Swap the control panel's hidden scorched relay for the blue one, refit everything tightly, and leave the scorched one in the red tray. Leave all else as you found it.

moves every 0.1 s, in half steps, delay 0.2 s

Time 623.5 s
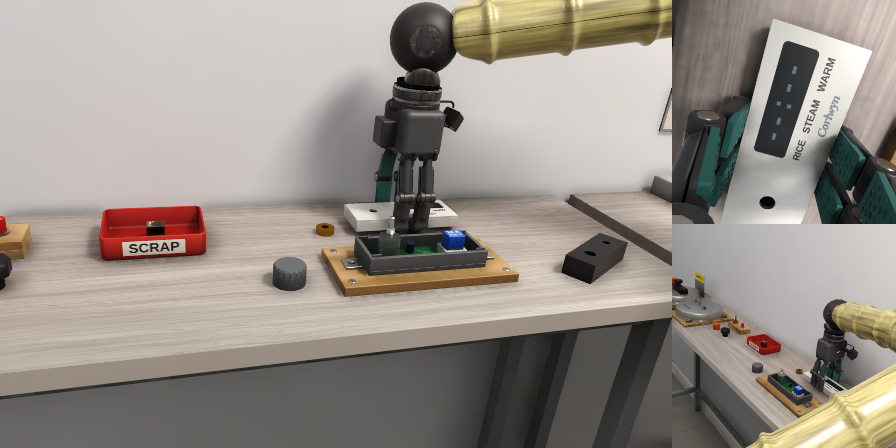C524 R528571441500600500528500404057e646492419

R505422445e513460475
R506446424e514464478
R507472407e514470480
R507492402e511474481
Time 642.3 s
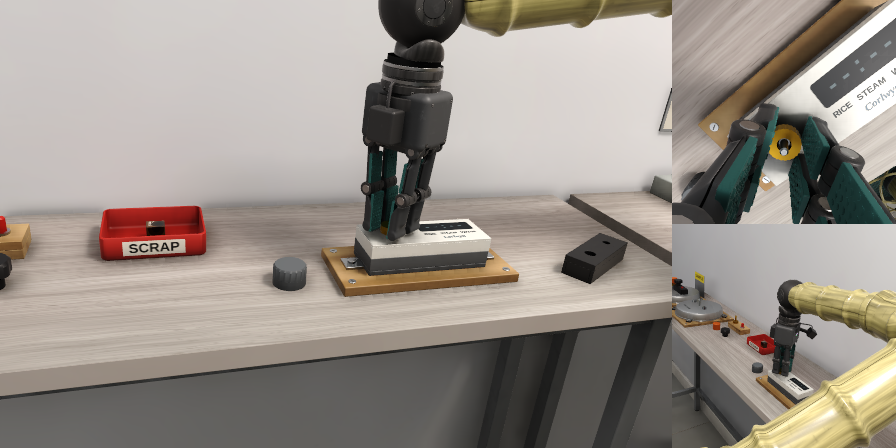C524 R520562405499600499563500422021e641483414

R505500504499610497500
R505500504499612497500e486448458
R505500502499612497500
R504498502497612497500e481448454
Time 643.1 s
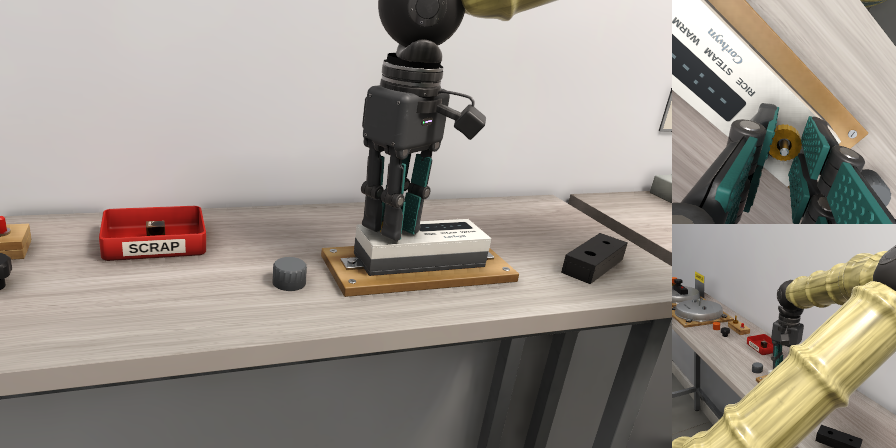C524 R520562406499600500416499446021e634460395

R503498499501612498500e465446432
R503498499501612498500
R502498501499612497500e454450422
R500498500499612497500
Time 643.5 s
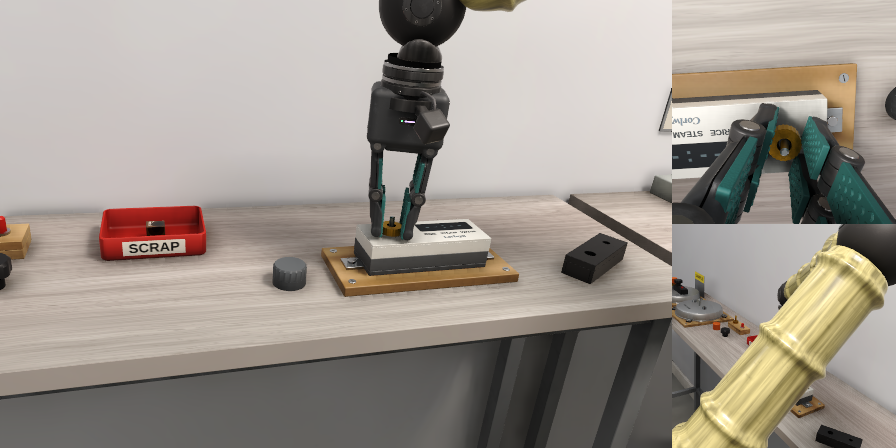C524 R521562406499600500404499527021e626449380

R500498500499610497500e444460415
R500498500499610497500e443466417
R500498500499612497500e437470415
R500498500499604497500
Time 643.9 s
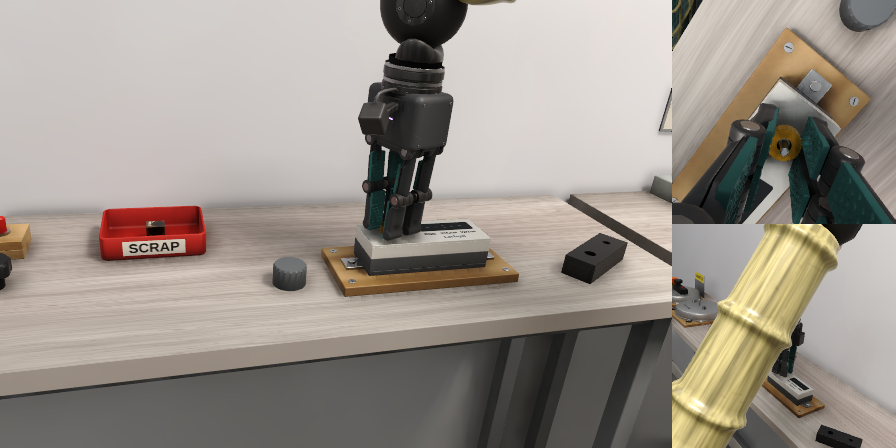C524 R521562406499600500457500590021e615440363

R500498500499584497500
R498498499501560498500
R500498500501530498500
hold
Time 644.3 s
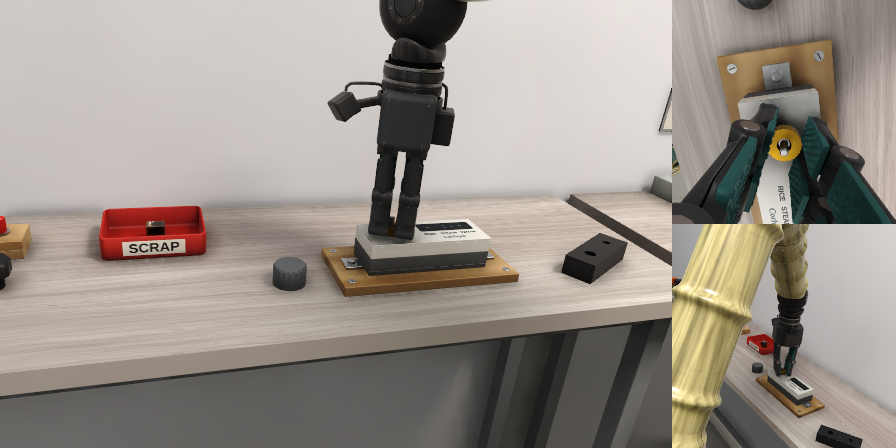C524 R521562406500600500527500596021e603437347

hold
R500498500500500500515
hold
hold
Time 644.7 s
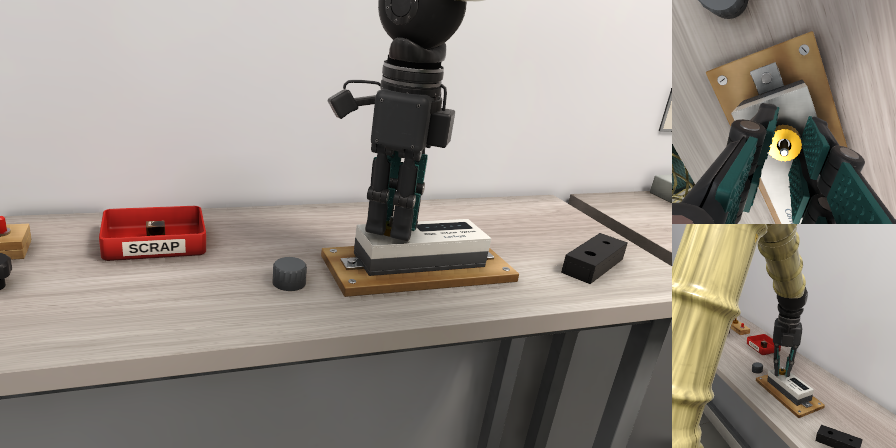C524 R521562406500600500535500594022e602436346

hold
R500500500500488500500
R500500500500462500500
R500502500500436500500
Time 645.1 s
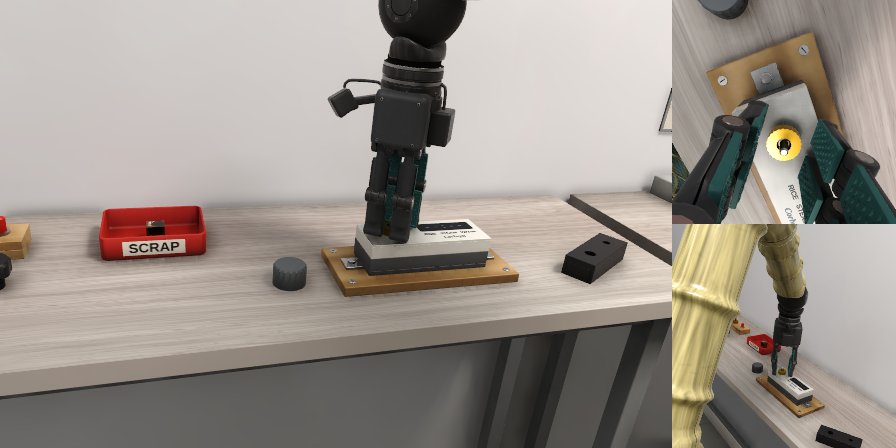C524 R521562406500600500534500594036e603436347

R502502501502410501500
R500500500502396501500e561522580
R500500500500392500500
R501500503500390500500e556534585
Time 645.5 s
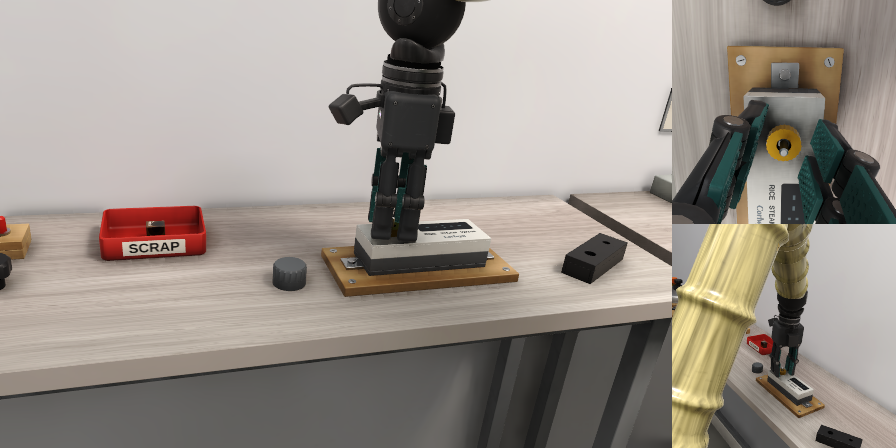C524 R521562406500600500478500598036e613439360

R500500500502390501500e554538584
R500500500502392501500
R500500500500390500500e544548577
R500500500501390498500e542554576
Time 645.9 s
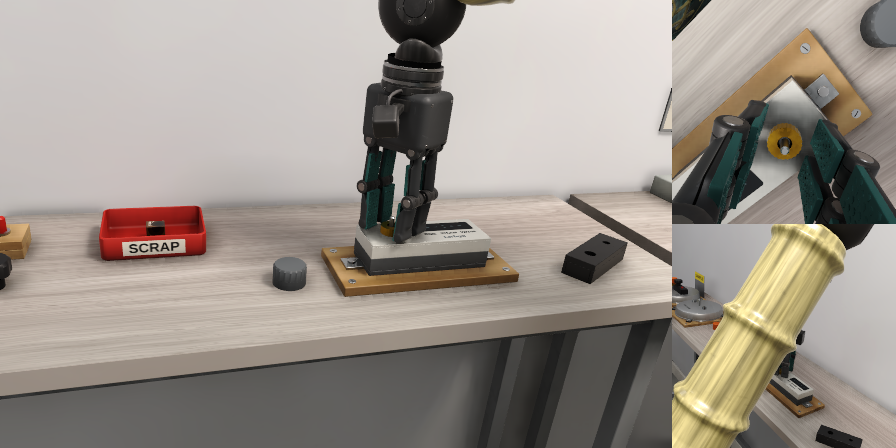C524 R521562406500600500413500549036e625447378

R502502501500392500500
R500500500500392500500e532554565
R498500499500390500500
R500502500500390500500e523556556
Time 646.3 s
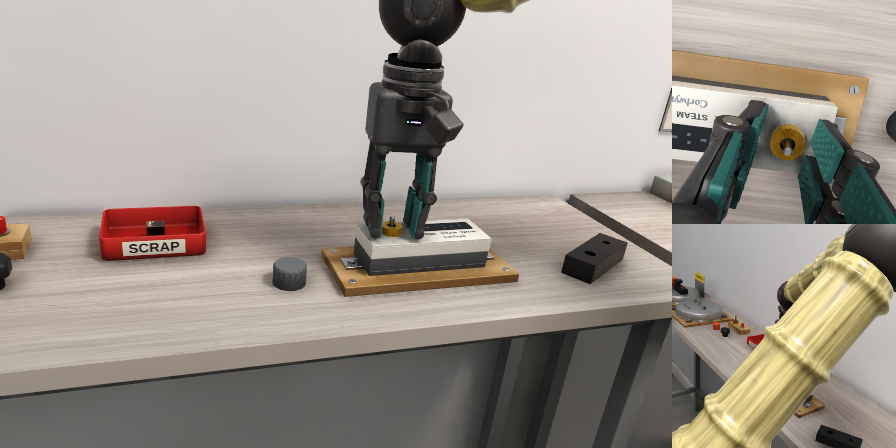C524 R521562406500600500406500467036e633459393

R500500500500390500500
R500500500502390501500e518554548
R500500500502390501500
R500502500500390500500e512554543
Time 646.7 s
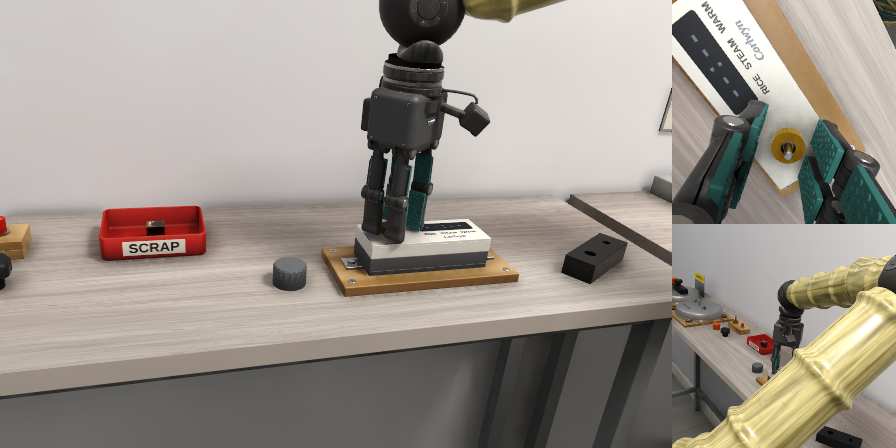C524 R521562406500600500463500407036e638471405

R500500500500390500500e511554540
R500500500500392500500e509550535
R501500498500394500500e506548531
R500500500503394499500
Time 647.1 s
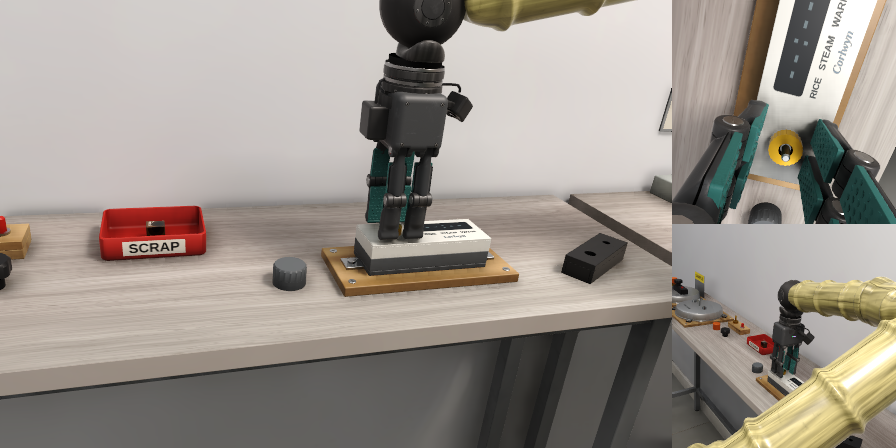C524 R521562406500600500545500411036e640483413

R500502500503394499500e502542525
R499500497500396500500
R500500500500396500500e503544523
R500500500500396500500
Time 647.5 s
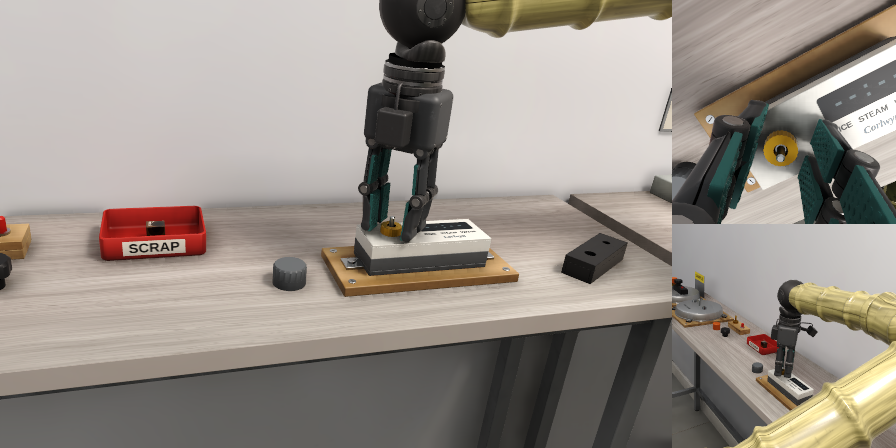C524 R521562406500600500596500471036e641492419

R498502499500396500500e500540520
R500500500500394500500
R500500500500394500500e497536516
R500500500500396500500e494540517
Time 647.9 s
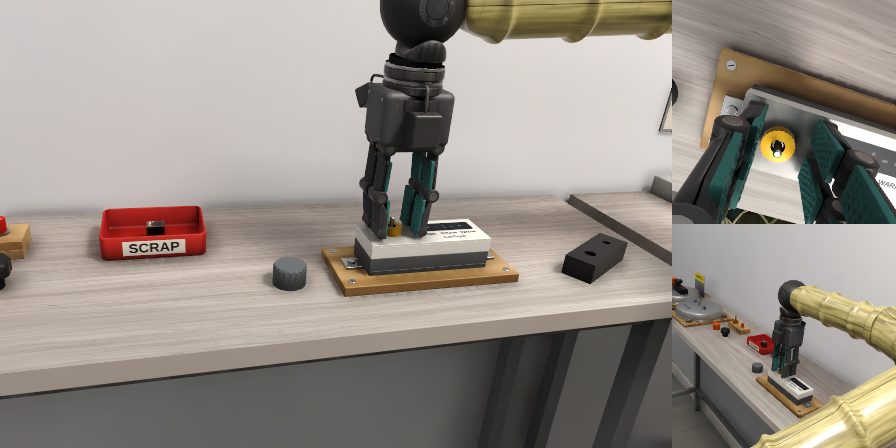C524 R521562406500600500587500549036e641500423

R500500500501410498500
R500500500500426500500e498524510
R499500497500454500500
hold
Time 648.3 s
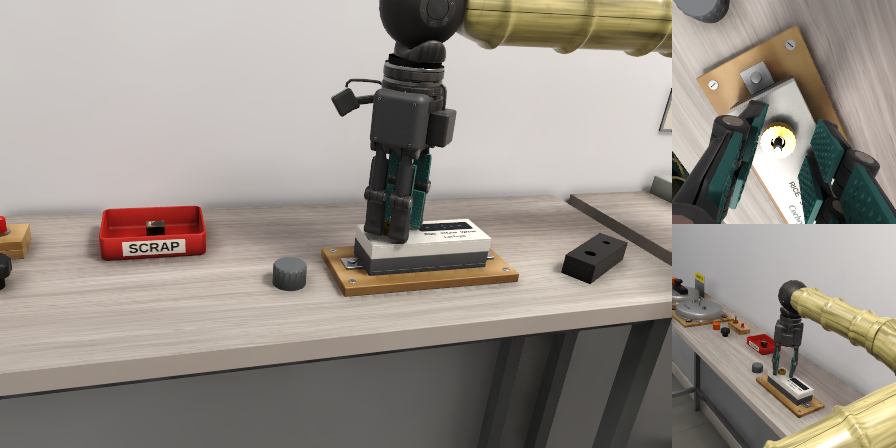C524 R521562406500600500532500595036e641507426

R498500499500498500500
hold
R500500500500500500464
hold
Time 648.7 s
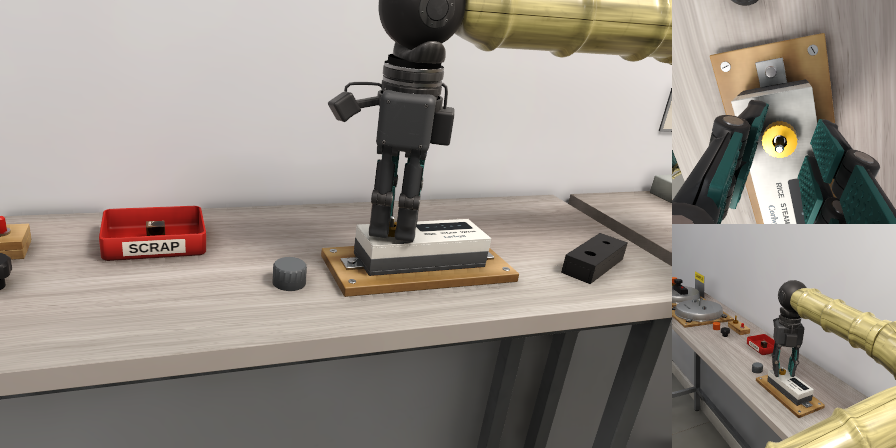C524 R521562406500600500519500598036e641508426

hold
hold
R505498504502504501500
R505498504502524501500
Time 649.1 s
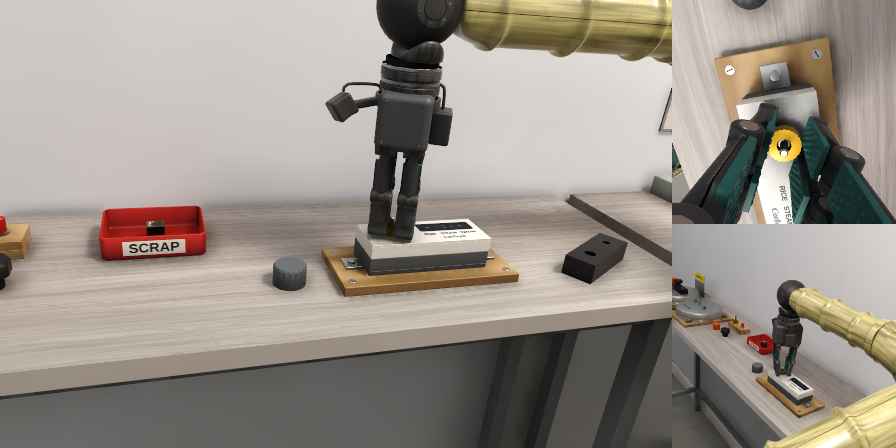C524 R520562405500600499518501598021e640508426

R505498504501552498500e504488495
R505498504501578498500
R505498504501596498500e502466486
R505498504501604498500
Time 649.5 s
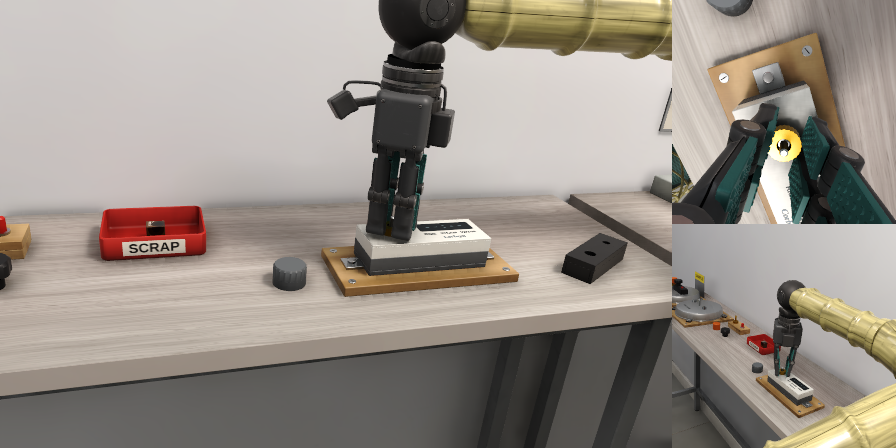C524 R520562405499600500544501590021e641505425

R505498504500606500500e506462483
R505498504500608500500
R506498505498608499500e505460480
R505498504498608499500e502462481
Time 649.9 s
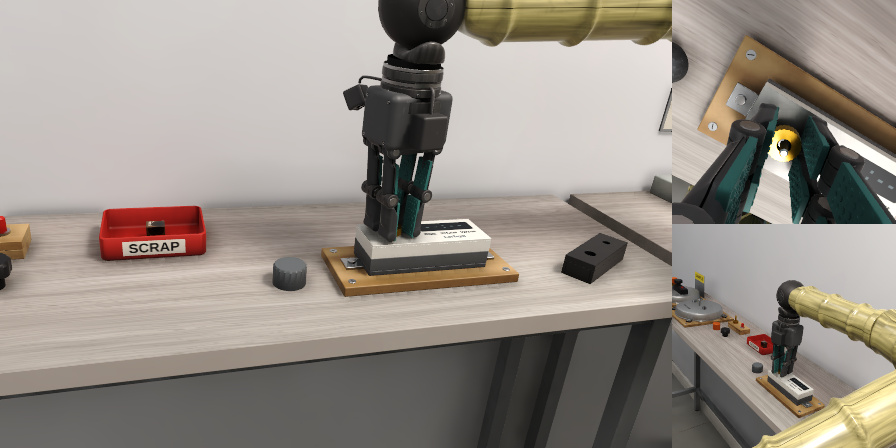C524 R520562405499600500594500533021e641497421

R505498504500606500500
R505498504501606498500e500458476
R505498504501608498500
R505498504501608498500e496454470
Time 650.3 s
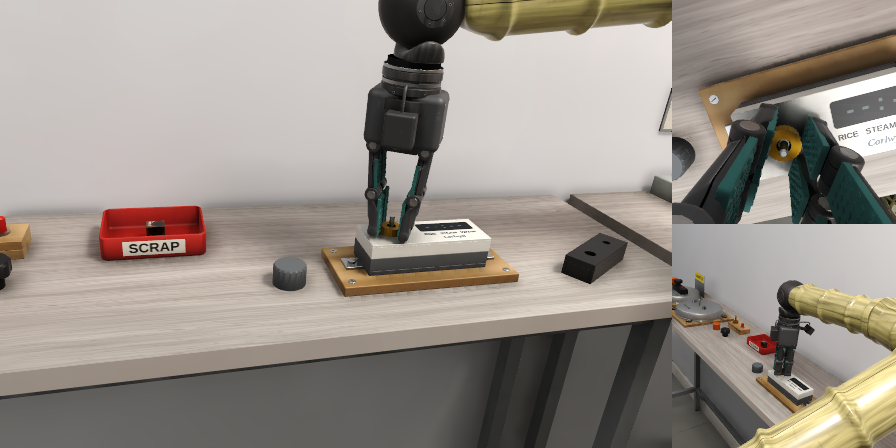C524 R520562405499600500589501455021e641488417

R505498504499606497500
R505498504499606497500e493450466
R505498502499610497500
R505498502499612497500e488446459
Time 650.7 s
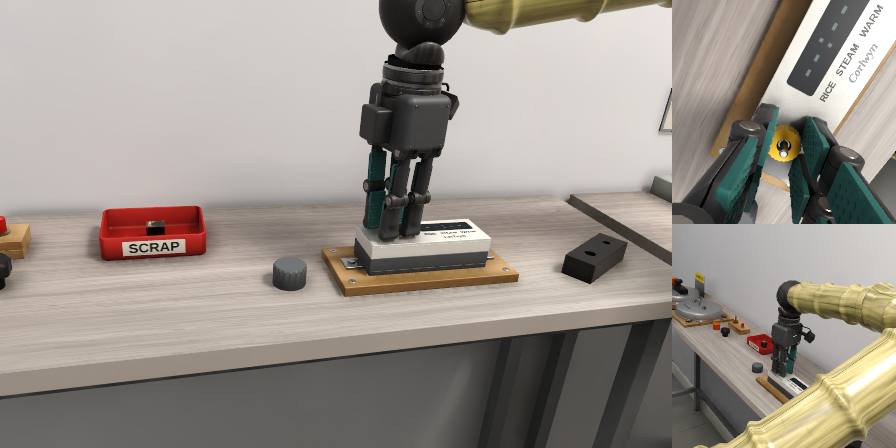C524 R520562405499600500529500404021e640478410

R505498502499612497500
R505498502499612497500e484448453
R504498502498612499500
R504498502496612498500e476446445
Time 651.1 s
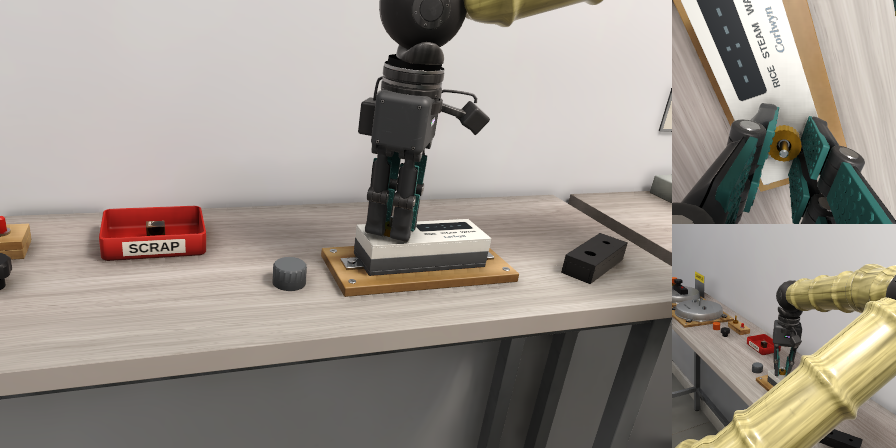C524 R520563405499600501448500415021e636467401

R504498502496612498500e473446442
R504498502498612499500e471446439
R504498502498614499500
R504498502499612497500e460448427
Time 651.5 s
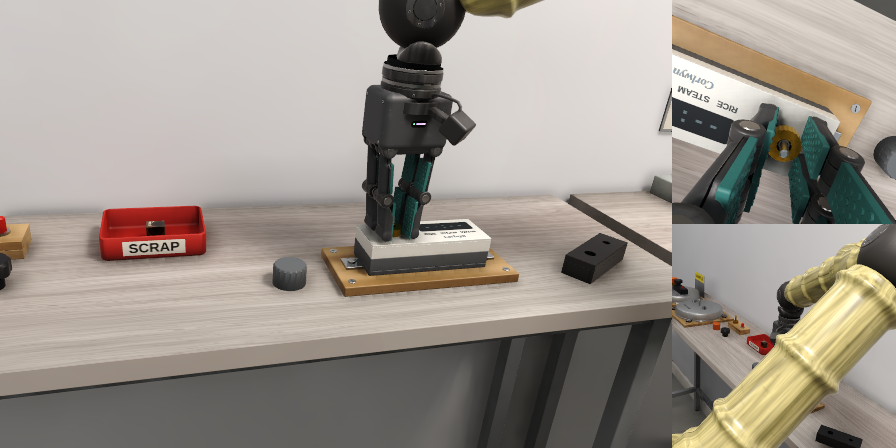C524 R521563406499600500402499483021e630455388

R503498499501612498500
R503498499499612497500e451454419
R503498499499612497500
R502498501499606497500e446466421
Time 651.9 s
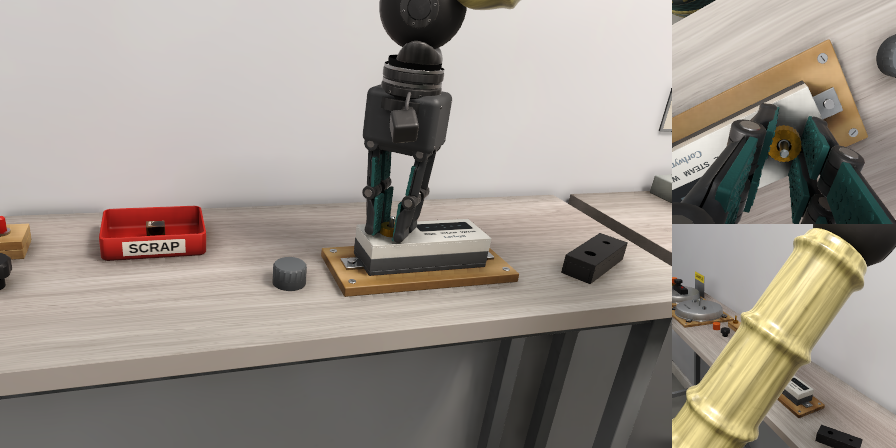C524 R521563406499600500422499563021e621444372

R502498501499590497500
R502498501499570497500
R500496500499550497500e470490460
R500496500499534497500
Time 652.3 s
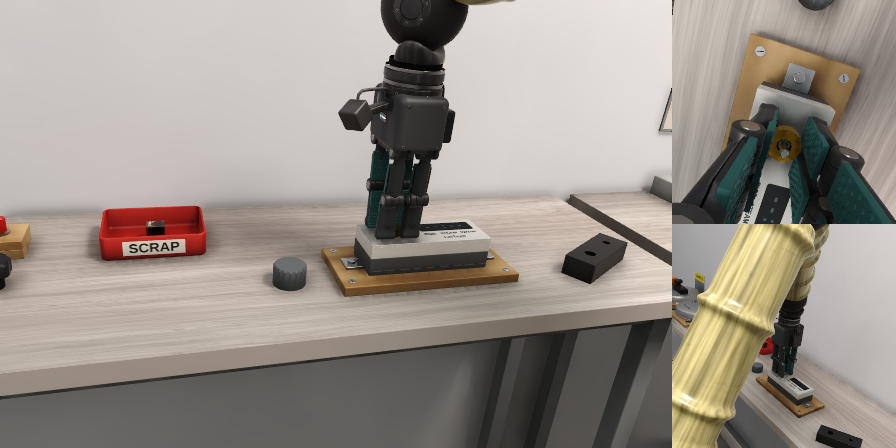C524 R521563406499600500484500599021e611438357

R502496501500518500500
hold
hold
R500496500500502500517
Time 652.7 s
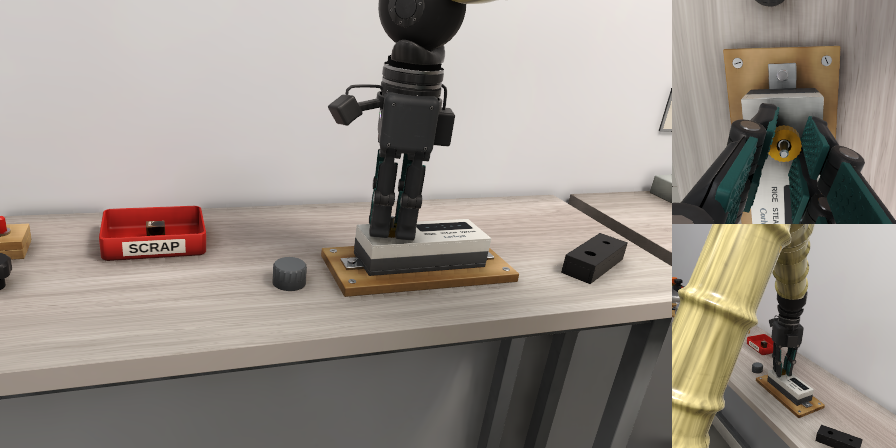C524 R521563406500600500504500600021e608438354

hold
hold
hold
R500496500
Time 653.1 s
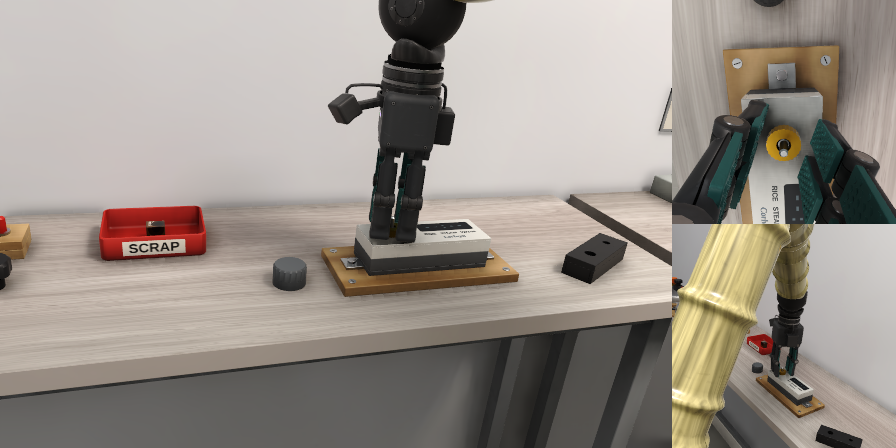C524 R521562406500600500505500600038e608438354

R501476498
R493460497500498500516
R465456486500486500500e499498497
R436466476501474498500e479508508
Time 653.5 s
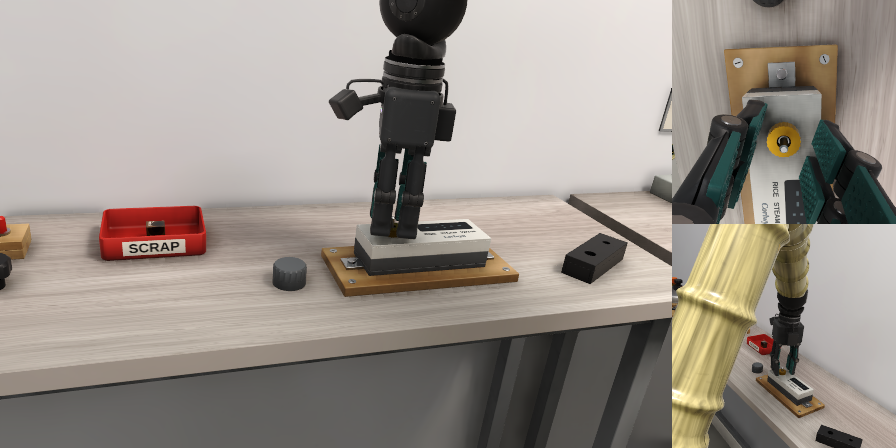C524 R521559406499600500505500600038e609437352

R415484468501470498500e457516512
R405500462500468500500e445522515
R410522466500468500500e439528519
R426538473499472502500e444530521
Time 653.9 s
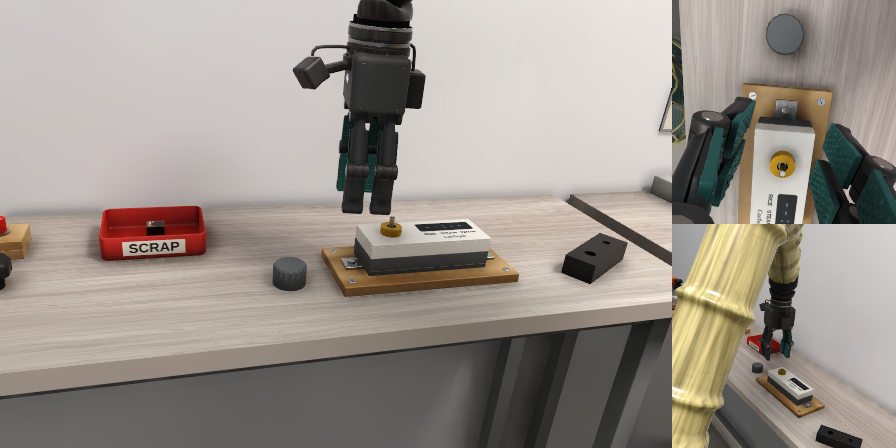C524 R506553400500600500486500599054e601440354

R456542485499480502500e464524521
R485534493499488502500e485514518
R498516499501494503500e498506510
hold
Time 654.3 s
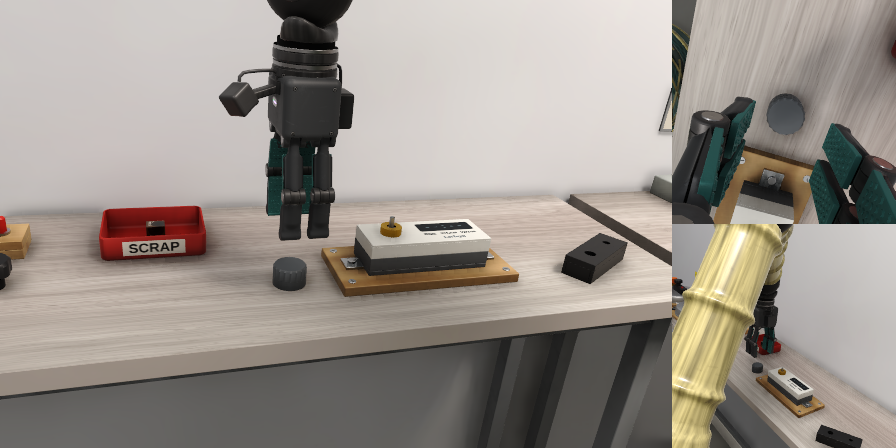C524 R493561395500600500468500595054e592445358

R501500498500500500500
hold
R500508500
R501528503
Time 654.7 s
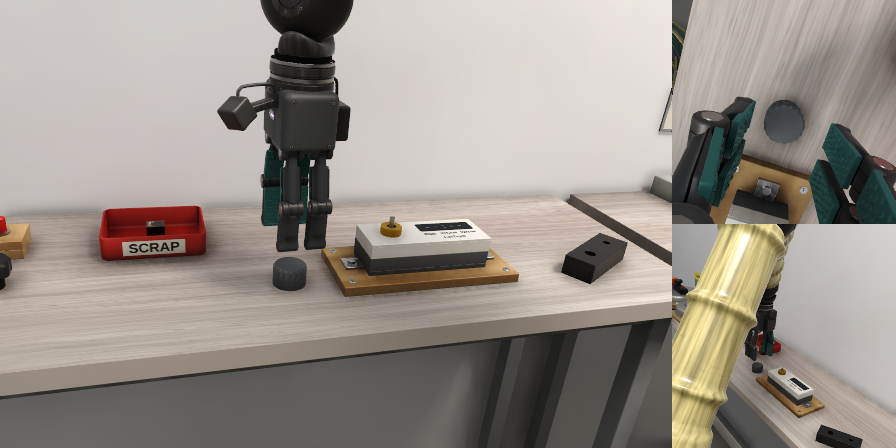C524 R493562395500600500466500594054e592445358

R499546502
R500552500
R500546500
R500532500e488512512
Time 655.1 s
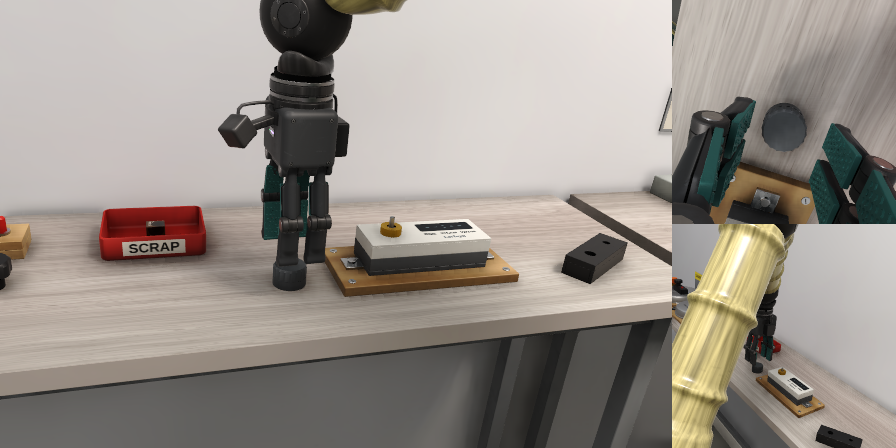C524 R493569395500600500466500594054e589447360

R500518500
hold
R501500498
R500500500500500500460
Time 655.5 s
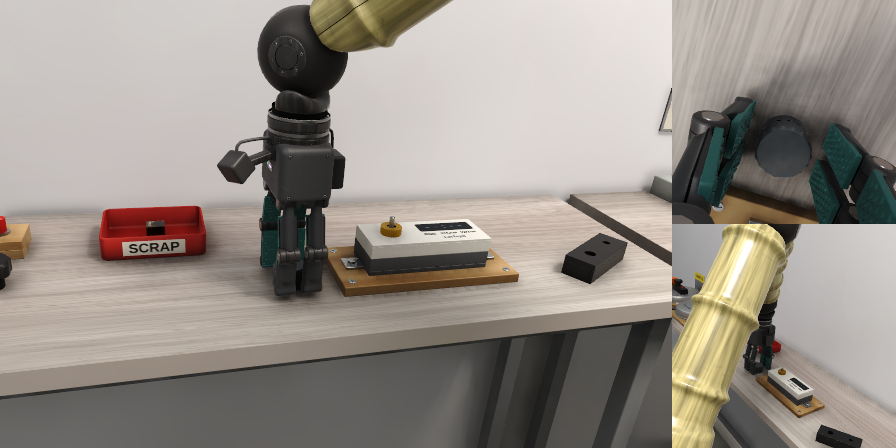C524 R493575395500600500466500594054e587449361

R500500500500500500460
R500500500500500500460
R500500500500500500460
R500500500
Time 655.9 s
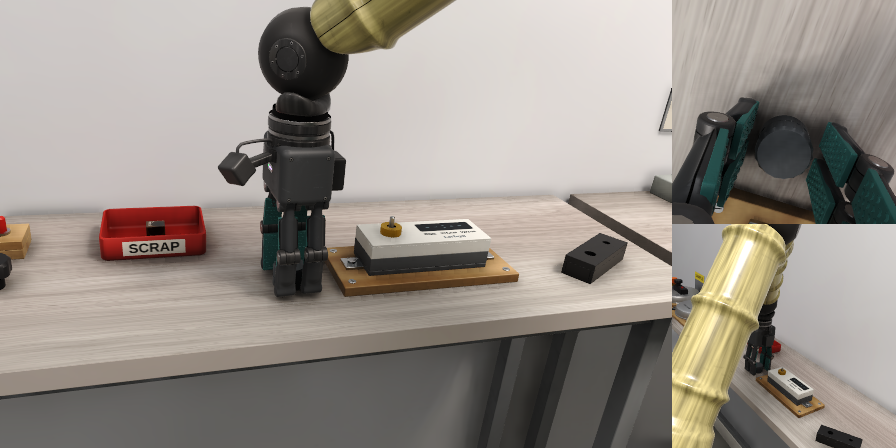C524 R493575395500600500466500594035e587449361

hold
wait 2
R500492500
R500480500
R504454500
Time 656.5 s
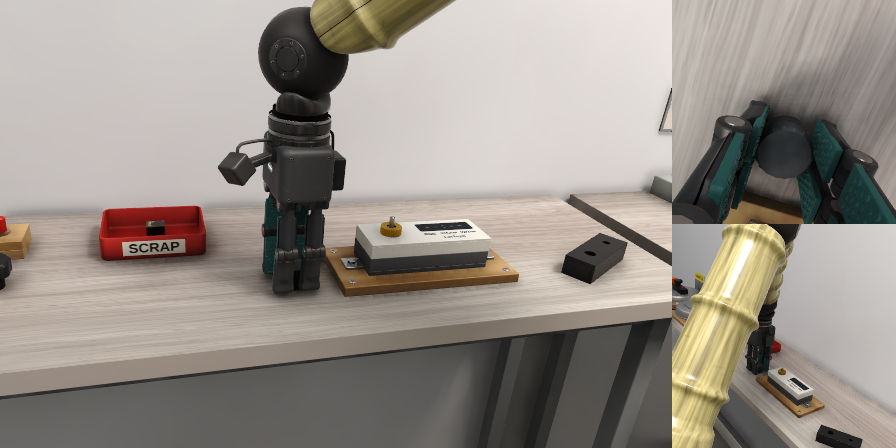C524 R493575395500600500466500594034e587449361

R510432502e534478489
R525418507e550474492
R544422515e561472492
R565444525e571476499
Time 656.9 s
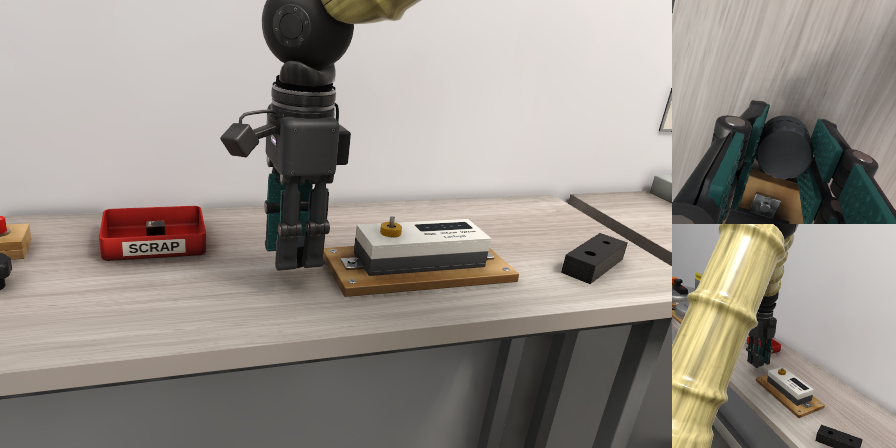C524 R494564396500600500466500594034e595444359

R583470531e573480504
R586492532e570486510
R581502530e561490510
R558512522e538496508
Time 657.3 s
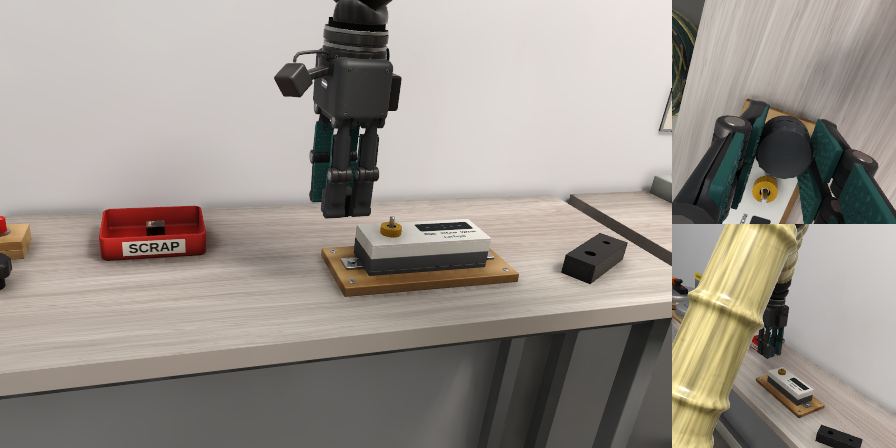C524 R510553402499600500466500594034e611439359

R532514512
R511508505
R504502502
hold
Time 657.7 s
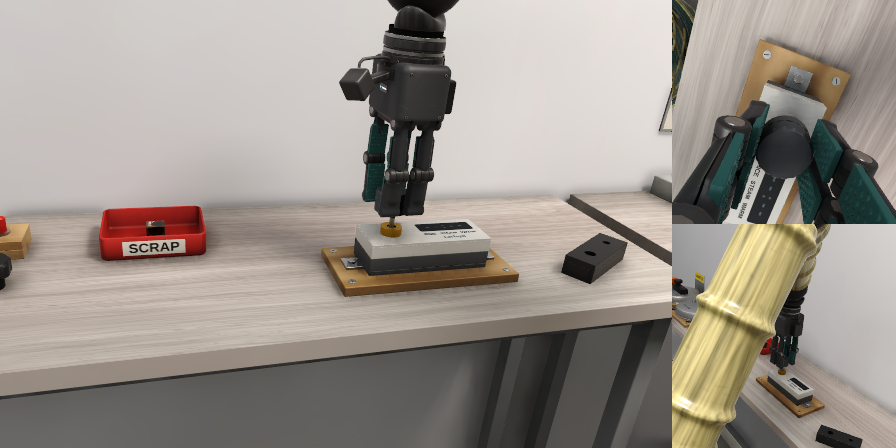C524 R521556406500600500466500594034e617439361

hold
R498502499
R500506500
R500512500500498500500
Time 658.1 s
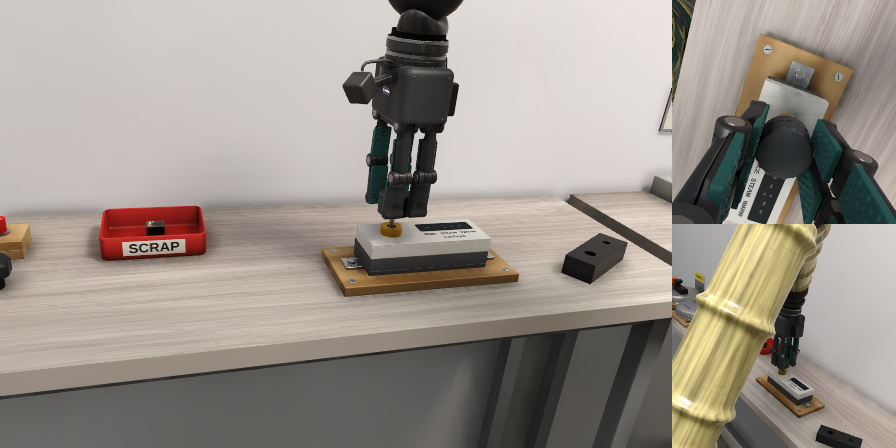C524 R521556406500600500466500594034e617439360

R500516500
R500518500
R500518500
R500518500
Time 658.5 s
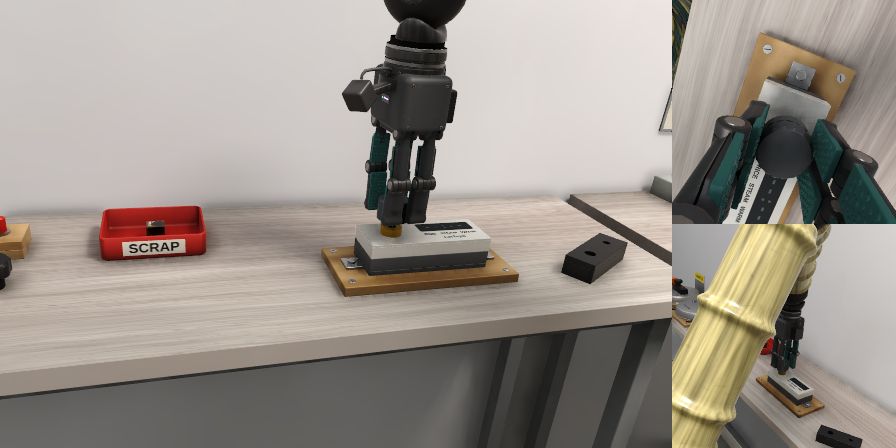C524 R521559406500600500465500594034e616439361

R498516499
R500514500
hold
hold
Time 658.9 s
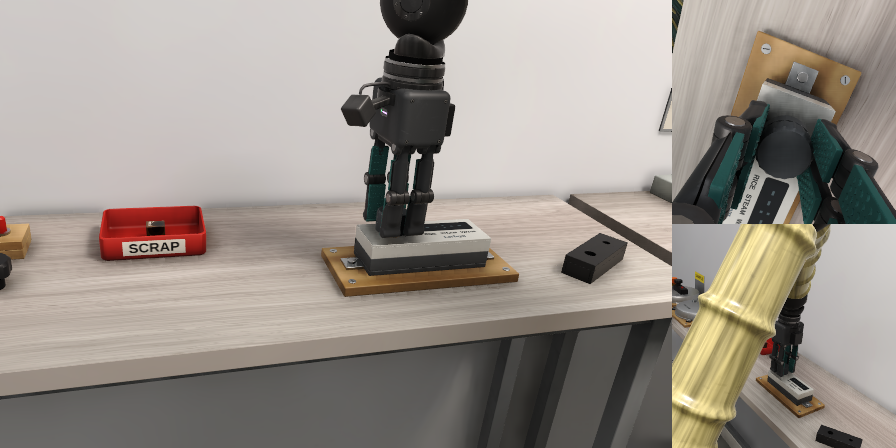C524 R521562406500600500465500594034e614440362

R500510500e499504508
R500518500e495506511
R500526500e491508509
R500534500e488508508
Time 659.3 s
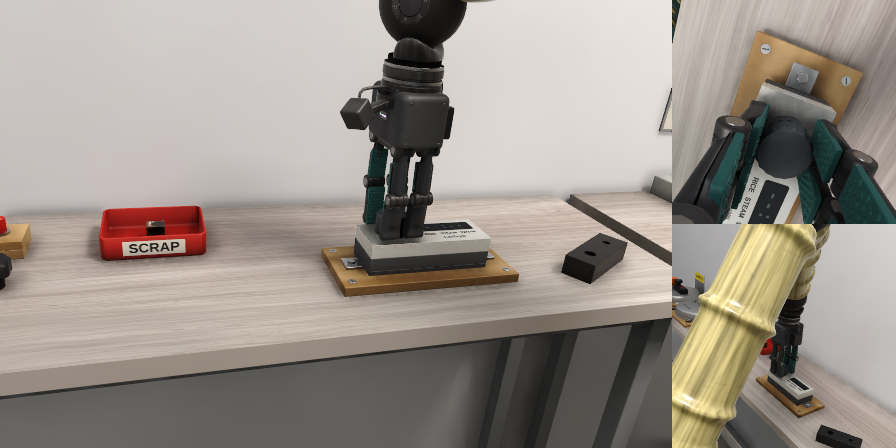C524 R521562406500600500465500594034e614440363

R500540500e485510509
R500544500e484510510
R500546500499500497500e482510510
R500544500e482510510
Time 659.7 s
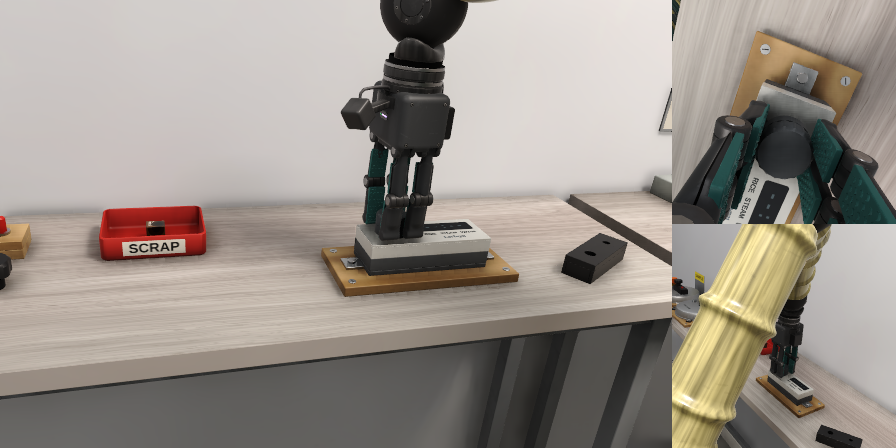C524 R521562406499600500465499594034e615440363

R500534500
R502522501
R500510500
R500500500
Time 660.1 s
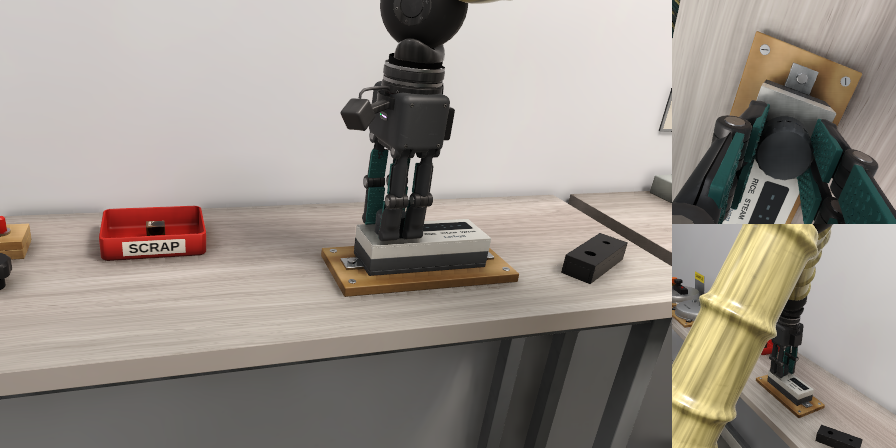C524 R521562406499600500466500594034e615440363

R500496500
hold
hold
R500496500499500497520
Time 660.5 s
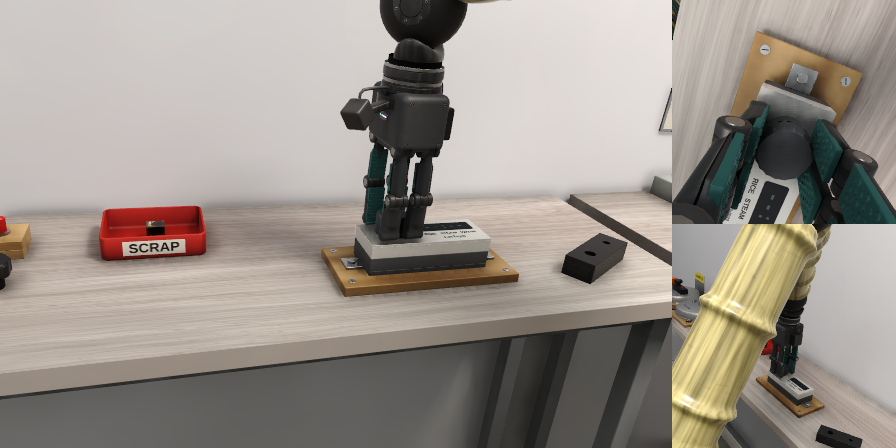C524 R521562406499600500465500594034e615440362

hold
hold
hold
hold
R500500500
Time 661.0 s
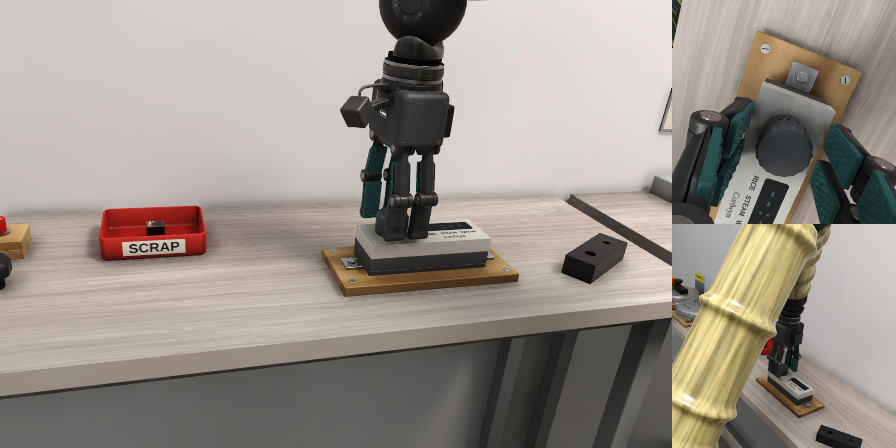C524 R521562406500600500466500594055e614440362

R500494500
R500486500
R501474498e513494495
R501462498e519494493
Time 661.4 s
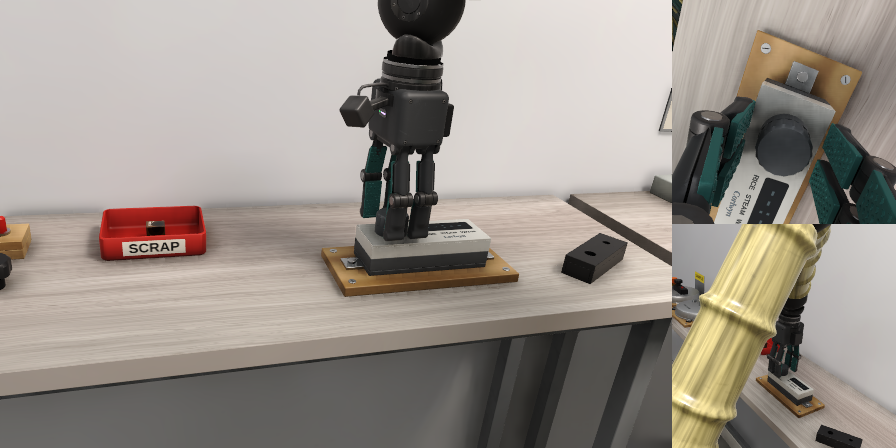C524 R521561406501600500466500594055e615440362

R501450498500500500536e521490488
R501436498e523486482
R503422493e529484476
R508416482e534482467
